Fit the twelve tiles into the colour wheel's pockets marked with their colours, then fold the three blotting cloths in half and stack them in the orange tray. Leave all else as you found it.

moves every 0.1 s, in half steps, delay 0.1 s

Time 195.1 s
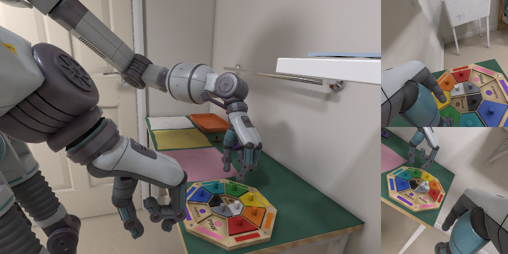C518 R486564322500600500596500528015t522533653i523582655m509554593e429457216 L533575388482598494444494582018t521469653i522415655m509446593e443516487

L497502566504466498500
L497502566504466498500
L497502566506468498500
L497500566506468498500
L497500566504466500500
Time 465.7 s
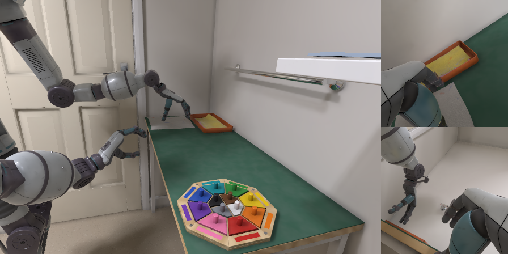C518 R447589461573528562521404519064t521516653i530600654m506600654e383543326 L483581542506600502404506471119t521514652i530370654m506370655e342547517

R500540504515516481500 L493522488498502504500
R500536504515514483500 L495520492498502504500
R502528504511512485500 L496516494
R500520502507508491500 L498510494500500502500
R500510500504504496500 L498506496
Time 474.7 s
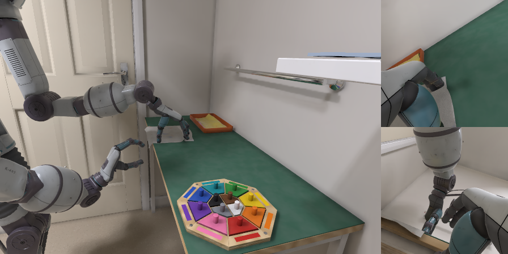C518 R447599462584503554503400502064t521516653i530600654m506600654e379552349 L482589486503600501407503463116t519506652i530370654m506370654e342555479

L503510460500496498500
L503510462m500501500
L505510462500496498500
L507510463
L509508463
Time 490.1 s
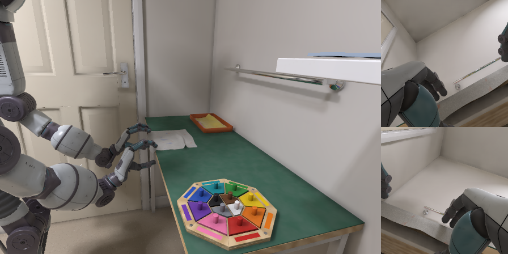C518 R461600464584503553503400502064t521516653i530600654m506600654e386551356 L448600510598503518497600499064t521484653i530400654m506400654e308557485

R516490503 L512490503500500502500
R510484501 L506482502
R502480500 L502480500
R496480500 L496480498
R494482498 L494482498
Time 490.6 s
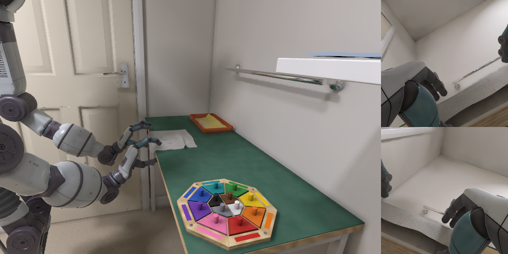C518 R465597465585503553503400502064t521516653i530600654m506600654e388551355 L451597511598504518496600499064t521484653i530400654m506400654e308557486

R488486497 L488486497
R484490495 L484490495
R480492496 L481494493
R482492495 L484492495
R486494495 L488494495
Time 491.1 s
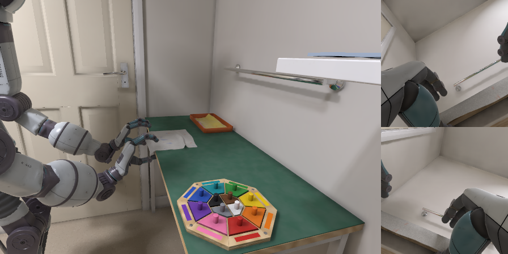C518 R461594464585503553503400502064t521516653i530600654m506600654e387550350 L448594510598504518496600499064t521484653i530400654m506400654e302557485

R492496497 L492496497
L496498498
hold
hold
hold
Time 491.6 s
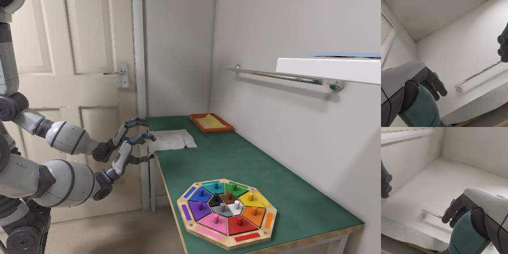C518 R459593464585503553503400502064t521516653i530600654m506600654e386550348 L446593509598504518496600499064t521484653i530400654m506400654e299556484

hold
R500502500t500505500i500497500m500497500 L498502500t500496500i500503500m500503500
R498504498t500507500i500495500m500495500 L498506500t500494500i500505500m500505500
R498506498i500495500 L498506500m500505500
R498506498500500502500t500504500i500495500m500495500 L498506500t500496500i500505500m500505500
R498506500t500503500i500495500m500495500 L498506500t500496500i500505500m500505500
R498506500t500503500i500495500m500495500 L498506500i500505500m500505500
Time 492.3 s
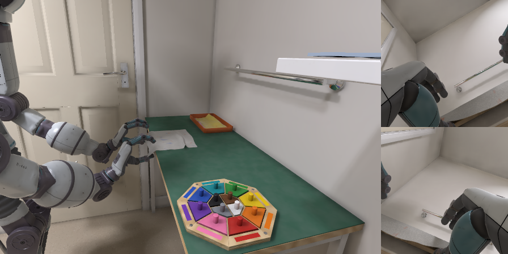C518 R459594463584504553503400502052t521523653i530594655m506595654e385550349 L445594509598504518496600499053t521479653i530405654m506406654e300557484

Rt500503500i500495500m500495500 Lt500496500i500504500m500505500
R500500500t500503500i500495500m500495500 Lt500496500i500504500m500505500
Rt500503500i500495500m500495500 Lt500496500i500504500m500505500
Rt500504500i500495500m500495500 Lt500496500i500504500m500505500
Rt500504500i500495500m500495500 Lt500496500i500504500m500505500
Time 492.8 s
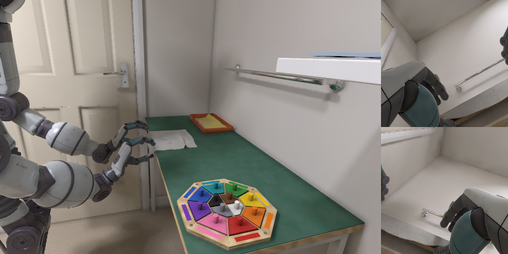C518 R459594463584504553504400502040t521527653i530586654m506587654e385550349 L445595509598504518496600499040t521473653i530412654m506414654e300557484

Rt500504500i500495500m500495500 Lt500496500i500504500m500505500
Rt500504500i500495500m500495500 Lt500496500i500504500m500505500
Rt500504500i500495500m500495500 Lt500495500i500504500m500505500
Rt500504500i500495500m500495500 Lt500495500i500504500m500505500
Rt500504500i500495500m500495500 Lt500495500i500504500m500505500
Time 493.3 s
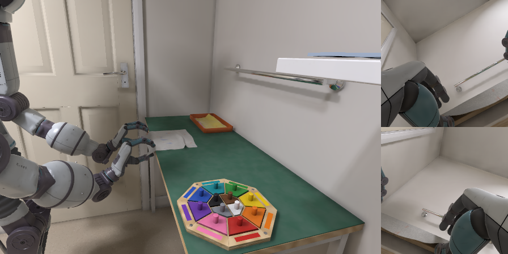C518 R459594463584504553504400502026t522532653i530579655m506579654e385550349 L445595509598504518496600499027t522468653i530419654m506421654e300557484

Rt500504500i500495500m500495500 Lt500495500i500504500m500505500
Rt500505500i500495500m500495500 Lt500495500i500505500m500505500
Rt500505500i500495500m500495500 Lt500495500i500505500m500505500
Rt500505500i500495500m500495500 Lt500495500i500505500m500505500
Rt500505500i500495500m500495500 Lt500495500i500505500m500505500
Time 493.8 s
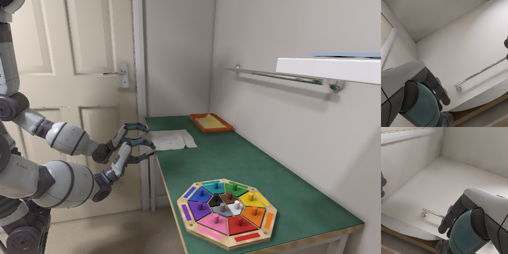C518 R459594463584504553504400502012t522539653i530571655m506571654e385550349 L445595509598504518496600499012t522460653i530425655m506429655e300557484

Rt499505500i500494500m500495500 Lt500495500i500505500m500505500
Rt499505500i500494500m500495500 Lt499495500i500505500m500505500
Rt500505500i500494499m500495500 Lt499495500i500505500m500505500
Rt500505500m500495500 Lt500495500i500505500m500505500
Rt500507499 Lt500494499i500506499
